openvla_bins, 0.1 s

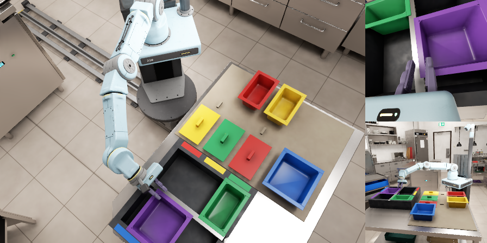R -85 258 963, 67 70 26, -62 72 -33, 23. Camera 1081, -6 -45 -89

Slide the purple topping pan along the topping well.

118 128 127 128 131 134 83
